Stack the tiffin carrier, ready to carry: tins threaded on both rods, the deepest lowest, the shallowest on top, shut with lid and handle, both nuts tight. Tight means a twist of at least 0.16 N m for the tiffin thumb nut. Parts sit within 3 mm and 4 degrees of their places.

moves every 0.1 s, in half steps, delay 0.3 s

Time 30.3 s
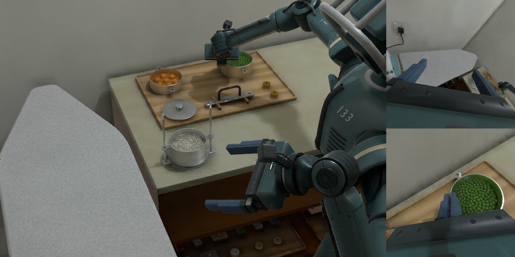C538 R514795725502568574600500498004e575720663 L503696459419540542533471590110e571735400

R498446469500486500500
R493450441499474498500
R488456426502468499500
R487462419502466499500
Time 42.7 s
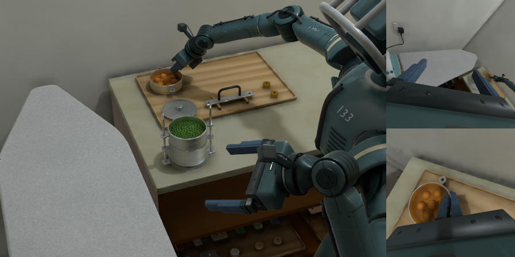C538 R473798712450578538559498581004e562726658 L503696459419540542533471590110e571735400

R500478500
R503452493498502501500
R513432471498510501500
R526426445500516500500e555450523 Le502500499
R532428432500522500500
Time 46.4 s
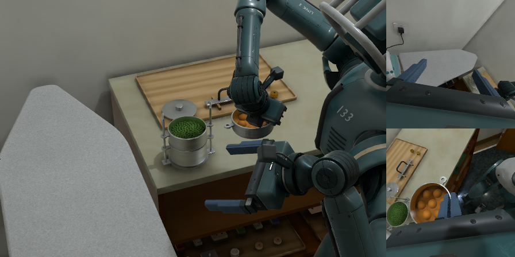C538 R541751574536578552583499444004e533675613 L503696459419540542533472590110e571735400

hold
R480498514
R459498529501500502500
R436500545
R422500556502500503500e508510530
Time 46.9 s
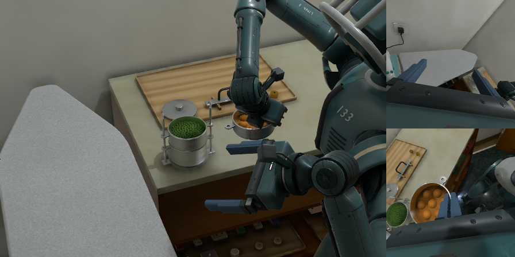C538 R541751573536577552583499444004e532675612 L503696459419540542533471590110e571735400

R415500560e507510528
R414500563e504514523
R411500565504500502500e501516518
R411500565e497516511
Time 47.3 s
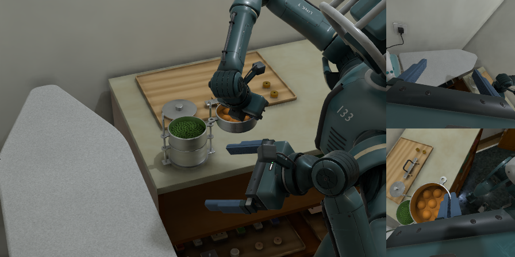C538 R529751582536577552583500444004e534678618 L503696459419540542533471590110e571735400

R415500560e493516504
R425506554502498503500e490516499
R447518536
R475528517
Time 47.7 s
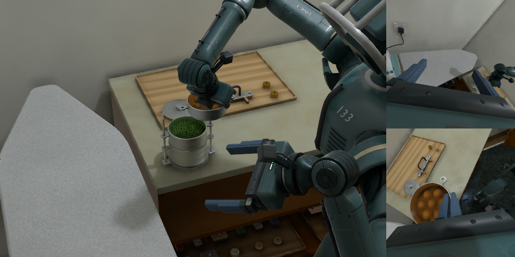C538 R510751596536577553582501443004e534681622 L503696459419540542533472590110e571735400

R491520505
R497506499
R499500498501500502500
hold
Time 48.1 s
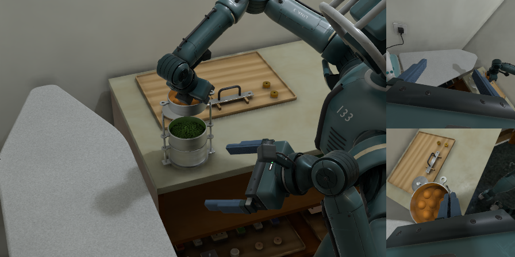C538 R498755604535577554583502444004e532685622 L503696459419540542533471590110e571735400

hold
R501502497
R501506495
R500508493
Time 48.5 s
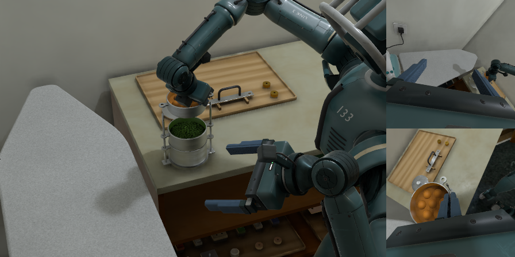C538 R498756604534577554583503444004e531686622 L503696459419540542533471590110e571735400

R499508494503500501500
R499510494
R500510496
R501510497
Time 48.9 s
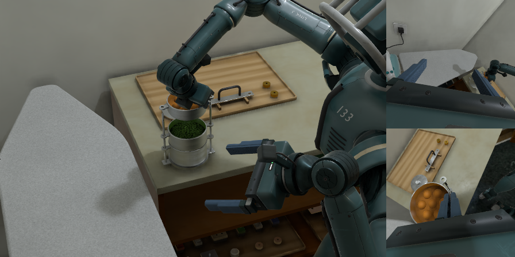C538 R498757603534577554583503444004e531687622 L503696459419540542533471590110e571735400

R500510500
R500510500
R500510500
R500510500
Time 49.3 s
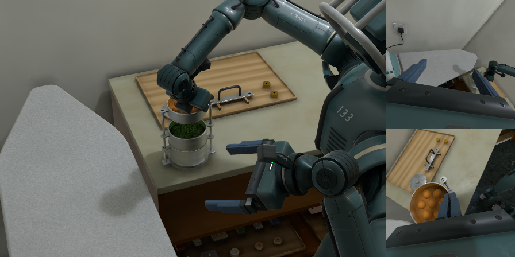C538 R498760602534576555583503444004e530688621 L503696459419540542533471590110e571735400

R500510500
hold
hold
hold
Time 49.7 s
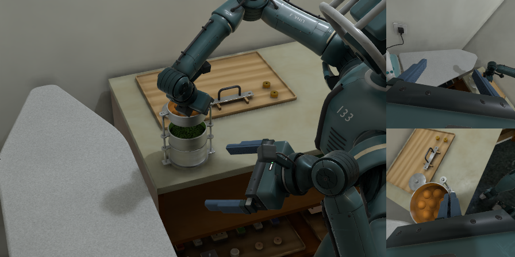C538 R498762603534577555583503444004e529689621 L503696459419540542533472590110e571735400

R500516500
R500532500500498500500
R500536500
R499532498e492510491
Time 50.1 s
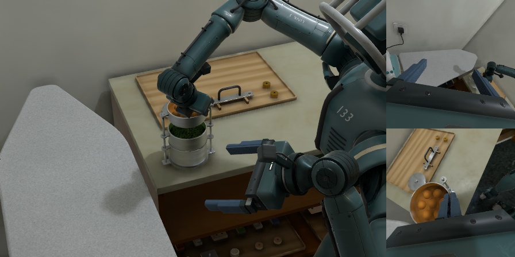C538 R498763603534577555583503444004e529690621 L503696459419540542533471590110e571735400

R501524497
R501516497
R500510500
R501508502500500500514
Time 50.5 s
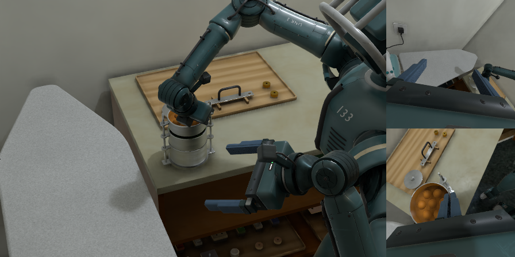C538 R498771602534577555583503445004e527693620 L503696459419540542533472590110e571735400

R500502500500500500509
hold
hold
hold
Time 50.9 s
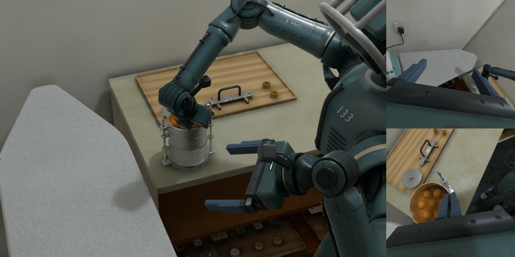C538 R498773602534576555583503445009e527694619 L503696459419540542533471590110e571735400

hold
R500476500
R497456507
R478456534500492500500
R456470563500482500500
R444488582499478498500e512496521
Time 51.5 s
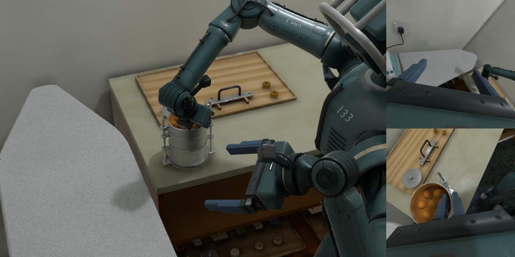C538 R498771602534577555583503445013e527693620 L503696459419540542533471590110e571735400

R439496590499476498527e512500521
R441500593500474500500
R445502595500470500500e515522537
R452502603500468500500e522530549
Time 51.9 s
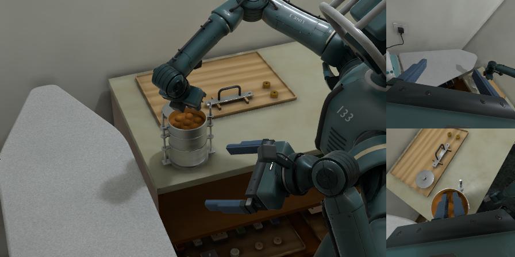C538 R490764614528577558589502454013e530691624 L503696459419540542533471590110e571735400

R462506604500466500500e530532554
R476524600498466501500e536540560
R490544592498466501500e541546562
R501566581500468500500e545548557
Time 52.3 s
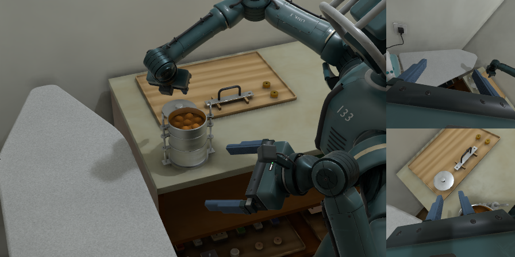C538 R478764635517577562596501473040e533695631 L503696459419540542533471590110e571735400

R510580568500470500500e542544547
R514584559498474501500e541546541
R515578549498478501500e533544532
R509564532500486500500
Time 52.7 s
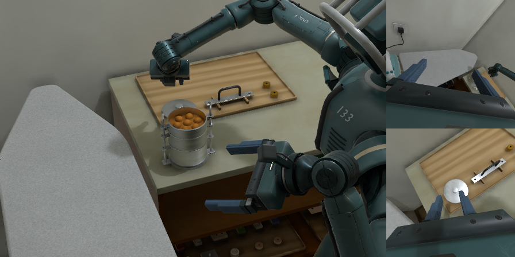C538 R475773655502578563600499498040e542704644 L503696459419540542533471590110e571735400

R504546514500494500500
R501524502
R500506500
hold
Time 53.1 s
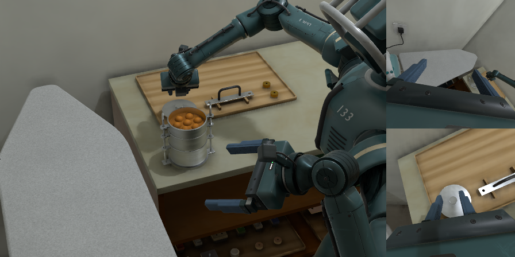C538 R478789666492578562599499514040e548713650 L503696459419540542533472590110e571735400

hold
R500518500
R499534498501498502500
R499538498
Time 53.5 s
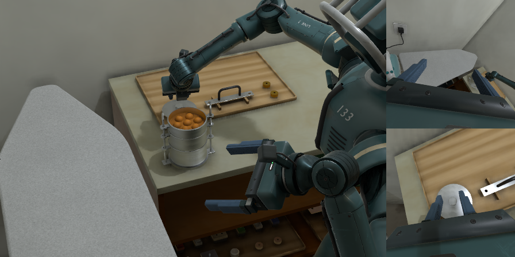C538 R478792666492578562599499514040e548714650 L503696459419540542533471590110e571735400

R502532499
R500522500
R500512500
hold
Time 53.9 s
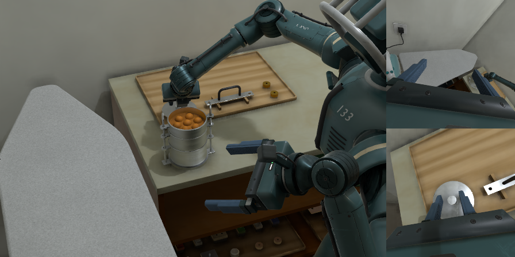C538 R478799666491578562599500515040e547717649 L503696459419540542533471590110e571735400

hold
R500500500500500500460
hold
hold
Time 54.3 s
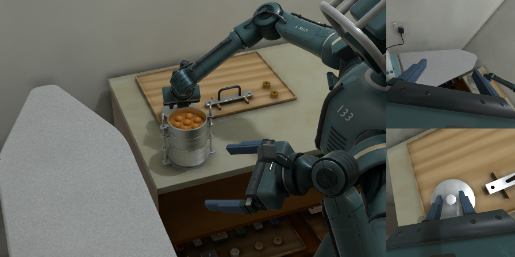C538 R478801666491578562599500515040e546719648 L503696459419540542533471590110e571735400

hold
hold
hold
hold
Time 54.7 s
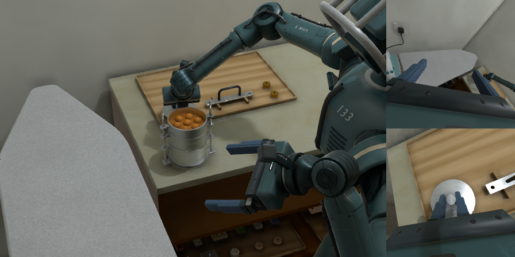C538 R478801666491578562599500515023e546719648 L503696459419540542533471590110e571735400

hold
R499476498
R500448496
R503422482500496500500
R507408465500492500500e523452514
R506400455500490500500
R506400452499490498500
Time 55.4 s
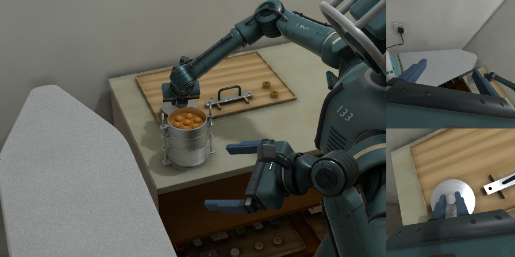C538 R478796666490578562599500516023e547716650 L503696459419540542533471590110e571735400

R508400451499488498500
R508402451500488500500
R508406444500488500500
R509414437502486499500e503462493
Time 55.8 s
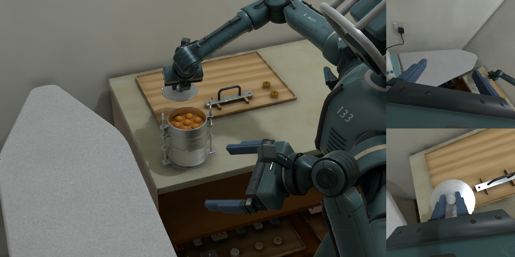C538 R480775657486578561597500522023e552707653 L503696459419540542533472590110e571735400

R510440419502480499500e497466490
R513468401500476500500e486476485
R515494393500474500500e477486481
R514508391499474498500e470488476
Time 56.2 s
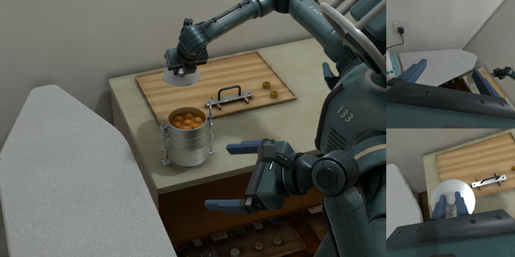C538 R481755645480578559595500532023e555699653 L503696459419540542533471590110e571735400

R515518396499476498500
R514520403500478500500
R511516428500482500500
R506510455499488498500
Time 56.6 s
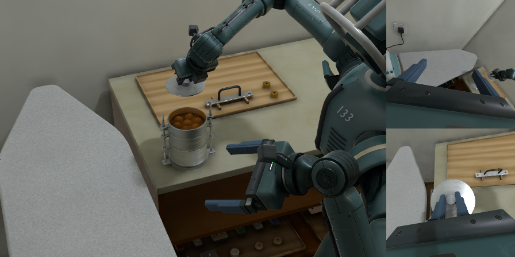C538 R485752622469578554587500550023e550695648 L503696459419540542533471590110e571735400

R502506476497494499500
R502504487
R501502495
hold
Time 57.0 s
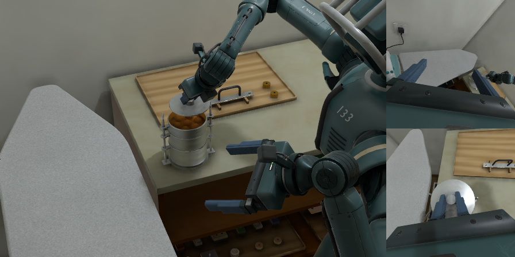C538 R487755606463578550579499561023e544695643 L503696459419540542533471590110e571735400

hold
hold
R491504517502498499500
R486512532
R490532529
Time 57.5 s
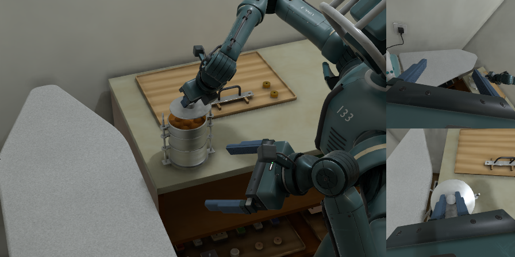C538 R487756604462579549579500562023e543695642 L503696459419540542533471590110e571735400

R494548517
R495548508
R498538501e495508499
R500526500
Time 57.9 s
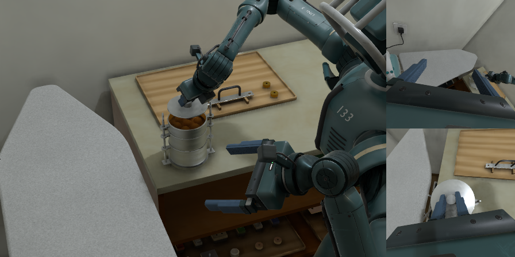C538 R485759609462578549578499562023e544697644 L503696459419540542533472590110e571735400

R500518500
R500512500
R500506500500500500514
R502504499500500500511
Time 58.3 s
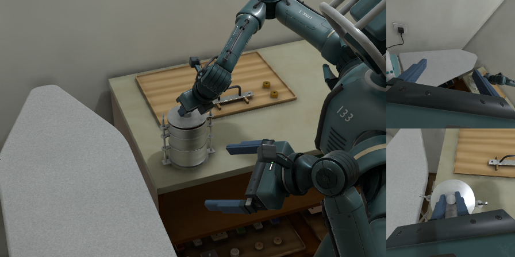C538 R485768610462578549578499562023e543700644 L503696459419540542533471590110e571735400

hold
R500500500
hold
hold
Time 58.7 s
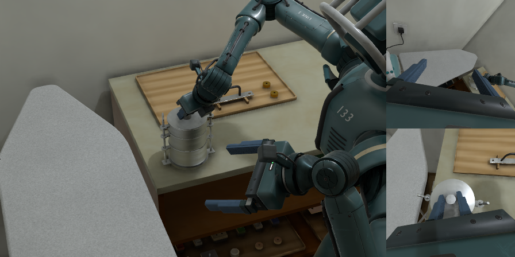C538 R485769610462578549578499562034e543701644 L503696459419540542533472590110e571735400

R501476502
R505454509500502500500
R520454542500506500500
R535470575499510498500
R545476594497512499500
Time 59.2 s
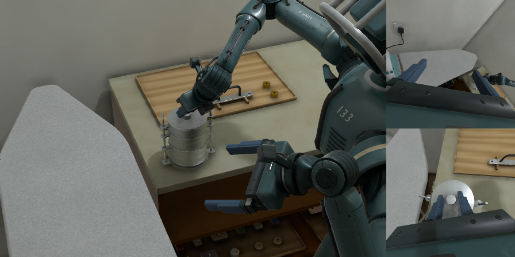C538 R485766610462578549578499562034e543701644 L503696459419540542533471590110e571735400

R546482596498512501540
R547486598500514500540e589516545
R548492597499514498540
R549502599499514498540
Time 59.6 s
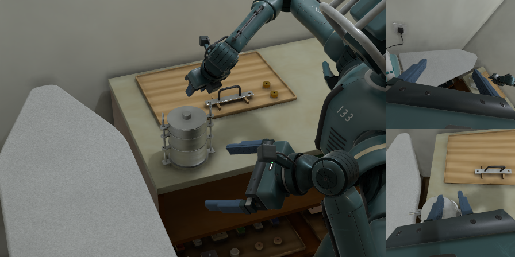C538 R493759626466579551583500556034e557700654 L503696459419540542533471590110e571735400

R547514598499514498537
R544528593500514500500
R542546587500514500500
R539560581499512498500
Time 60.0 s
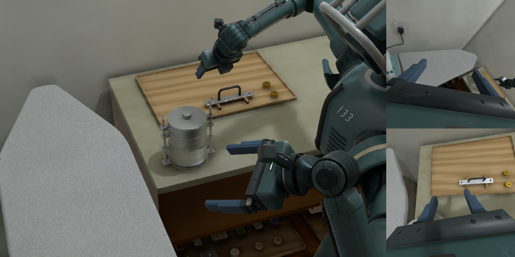C538 R503758648472580553588500547068e577706663 L503696459419540542533471590110e571735400

R537568578499510498500
R535568570500510500500
R531564560500508500500
R519554540500506500500
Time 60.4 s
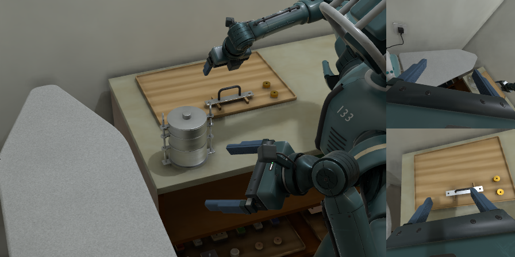C538 R512769667477581555592499539092e593715665 L503696459419540542533471590110e571735400

R509542518
R503524505
hold
hold
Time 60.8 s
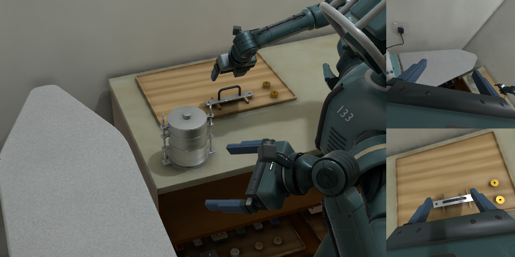C538 R518782678481581556594499534092e599718665 L503696459419540542533472590110e571735400

hold
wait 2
R497500499
hold
hold
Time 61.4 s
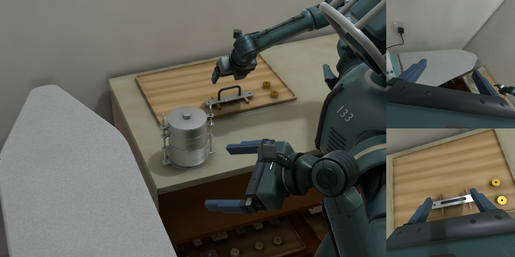C538 R518784678480581556594499534092e599718665 L503696459419540542533471590110e571735400

hold
R502516499
R503534501
R503544501502500499500
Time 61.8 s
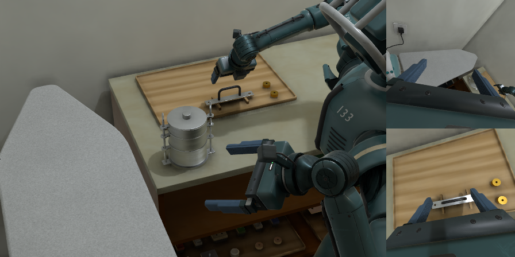C538 R518784678480581556594499534092e599718665 L503696459419540542533471590110e571735400

R502548499
R500542500
R500534500
R500522500
